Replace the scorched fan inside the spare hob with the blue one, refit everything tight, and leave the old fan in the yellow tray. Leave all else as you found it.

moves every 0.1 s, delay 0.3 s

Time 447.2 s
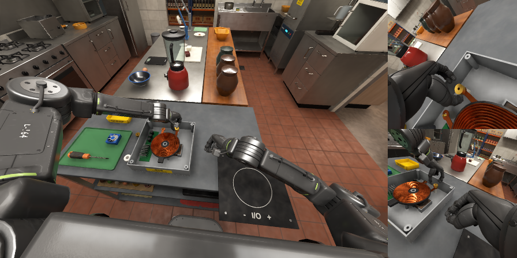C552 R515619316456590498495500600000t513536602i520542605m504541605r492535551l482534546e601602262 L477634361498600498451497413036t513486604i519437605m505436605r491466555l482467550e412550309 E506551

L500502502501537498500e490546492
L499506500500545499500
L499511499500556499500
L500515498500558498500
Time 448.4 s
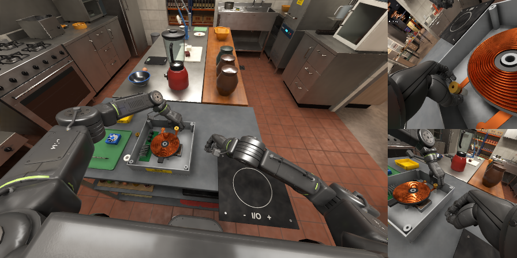C552 R515618316456590498495500600000t513536602i520542605m504541605r492535551l482534546e601602262 L477641362500600500403500523036t513486604i519437605m505436605r491466555l482467550e421572310 E506551

Lt500493500i500506500m500506500
Lt500488500i500511500m500511500
hold
Lt500495499i500501500m500501500
Lt501489496i499504498m500503498r500500498l500500498
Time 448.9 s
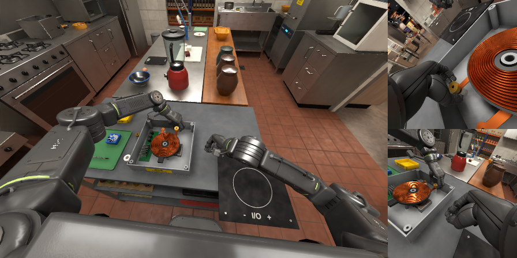C552 R515618316456590498495500600000t513536602i520542605m504541605r492535551l482534546e601602262 L477641362500600500403500523030t513482604i519440605m505439605r491466555l482467550e421572310 E506551

Lt502480493i499508497m500507497l501500498
Lt502480493i499510497m500509497r500500497
Lt502481493i499511497m500509497l501499498
L501499498501493500500t502481493m499509497r500500498
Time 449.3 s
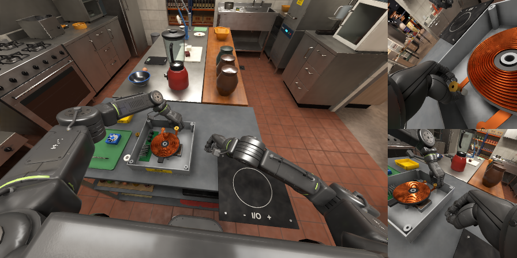C552 R515618316456590498495500600000t513536602i520542605m504541605r492535551l482534546e601602262 L477641362500600500403500523019t513476604i519444605m505444604r491466554l482467549e421572310 E506552

L501499498501485500500r500500498l500500498
L501499499500474500500t502480493r500500498l500500498e480491492
L500499499500464500500
L500499499500456500500r500500498l500499498
L500499499500451500500
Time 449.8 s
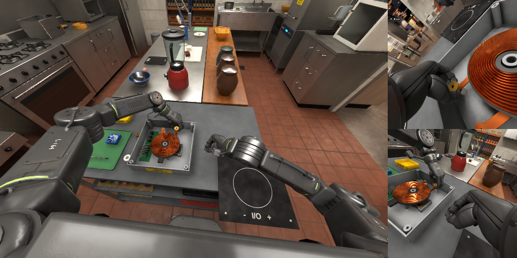C552 R515618316456590498495500600000t513536602i520542605m504541605r492535551l482534546e601602262 L477641362500600500402500517017t513475604i520445605m505445604r491466552l482466546e419571309 E506551

L501499499501451500500e491463502
L500499499500455499500i498511497m501508497r500499498l500499499e500462506
L501499498500458498500e500479503
L501500497500456498500
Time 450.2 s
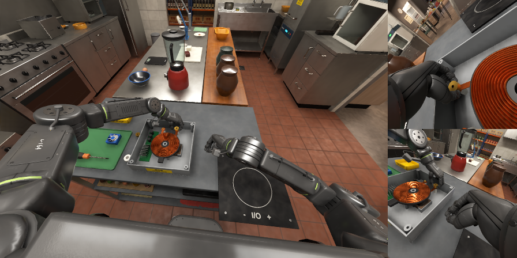C552 R515619316456590498495500600000t513536602i520542605m504541605r492535551l482534546e601602262 L476641363498600500404498474017t513475604i520445605m504445604r492466549l482466544e411566307 E506551

L501500498500452499500
L500499499502447499500
L500499500502445499500t505481493r500499499
L499499501502443499500t507482494
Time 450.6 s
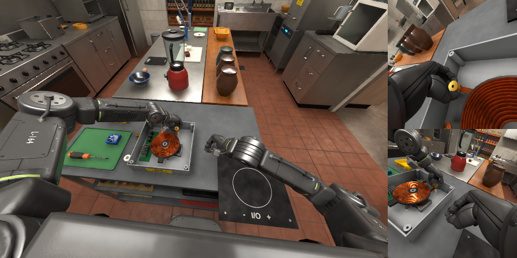C552 R515619316456590498495500600000t513536602i520542605m504541605r492535551l482534546e601602262 L476642362498600499427498431017t512474604i520445605m505445604r492465548l482465543e410559307 E506552

L499500502501443500500e525517510
L499500502500443500500t509483494i497512496r500499500
L500500501499444500500e540500519
L500500499499444500500e547489522
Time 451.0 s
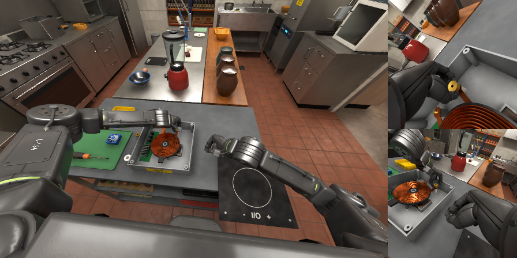C552 R515619316456590498495500600000t513536602i520542605m504541605r492535551l482534546e601602262 L477642362500600500476500403017t509473603i521445605m507443606r492465547l482465543e410567306 E506552

L500500498499445501500t504480493e554474524
L500500498499445501500e564465524
L500499499499444502500e568464519
L499499499500445502500e569468513
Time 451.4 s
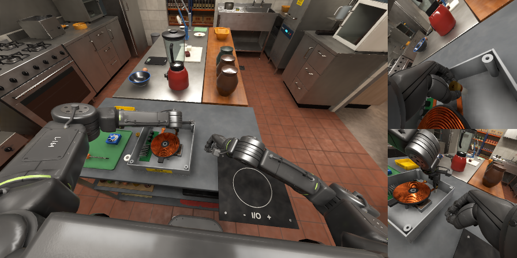C552 R515619316456590498495500600000t513536602i520542605m504541605r492535551l482534546e601602262 L477641363501600500536499407017t513475604i519445605m505446604r492464547l482465543e421568311 E506552

L499498499500447502500e564479507
L499498499500454501500e553486502
L499499499500462500500e543494500
L499499499500475500500
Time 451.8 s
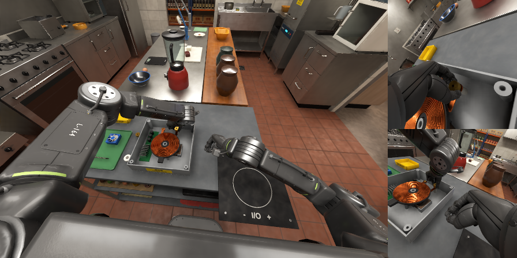C552 R515619316456590498495500600000t513536602i520542605m504541605r492535551l482534546e601602262 L477642363501600499582499443017t514475604i519445605m505446604r492464547l482465543e440557317 E506552

L499499499500486500500t502485495i499509497m500505498
Lt501495498i500503499m500502499
Lt501500500i500499500m500499500
Lt501501500i500498500
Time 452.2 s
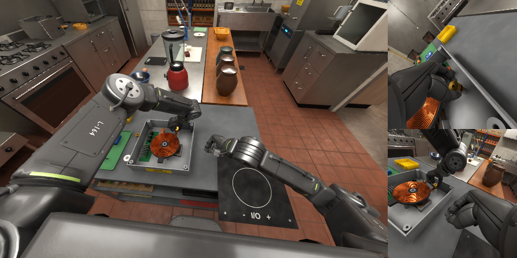C552 R515619316456590498495500600000t513536602i520542605m504541605r492535551l482534546e600602262 L476641363500600500599500484017t514475604i519445605m505446604r492464547l482465543e453553318 E506551

Lt501501500i500497500m500498500
Lt501501500i500497500m500497500
Lt501505500i500494500m500494500r500501501l500501501
Lt500507500m500493501r500500503
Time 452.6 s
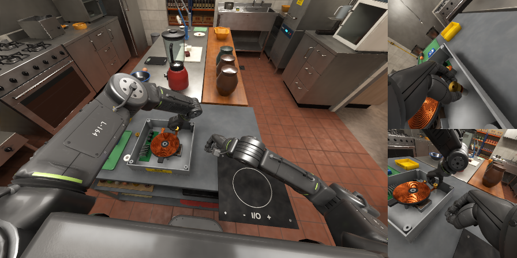C552 R515618316456590498495500600000t513536602i520542605m504541605r492535551l482534546e601602262 L476641363500600501599500489021t513478604i519444605m505445604r492464547l482465543e455553318 E506552

Lt499506500i501496500r500501503l501502503
Lt499503500r500502504l501501505
L500498499500502500500r500502505
L500493499500511500500t499500500m500499500r500501504l500500503
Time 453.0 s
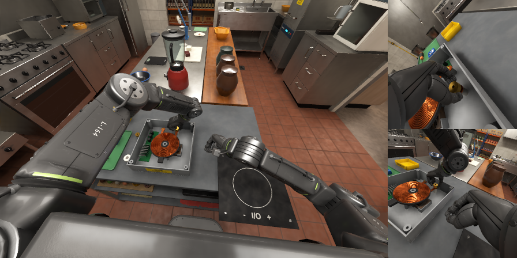C552 R515618316456590498495500600000t513536602i520542605m504541605r492535551l482534546e601602262 L476641362500600500599500489030t514482604i519439605m505440604r492465548l481466544e455553317 E506551

L500488499500523500500e491478500
L499484499500541500500r500500502l500500501e477471500
L499482498499556500500e460474499
L499484498499566500500e445484497
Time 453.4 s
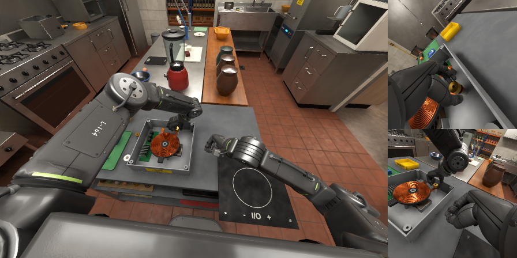C552 R515618316456590498495500600000t513536602i520542605m504541605r492535551l482534546e601602262 L477641362500600500599500486036t513485604i520437605m505437605r492466554l482467549e455552317 E506552

L500488498499571499500e432498493
L501492498500573499500e423514487
L501495498501574499500e421524481
L500497499501574499500e429523477
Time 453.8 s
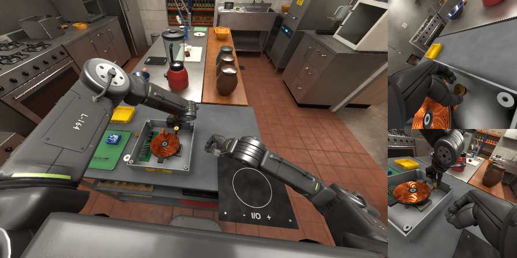C552 R515619316456590498495500600000t513536602i520542605m504541605r492535551l482534546e600602262 L476636363500600499578500438036t513485604i520437605m505436605r492466555l482467550e444544317 E506552

L498497499502573499500e445513478
L498499499501569499500e460508481
Re499500501 L499499498501564499500e477499488
L499499499501557498500e496487497
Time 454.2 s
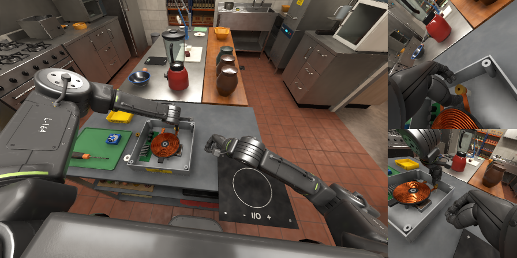C552 R515619316456590498495500600000t513536602i520542605m504541605r492535551l482534546e601602261 L477634362499600498508498400036t513485604i520437605m505436605r492466555l482467550e421549313 E506551

L499499502502548498500e497499498
L500499505502540498500
L500500504502536498500e490538493
L500503501501539499500e494548493
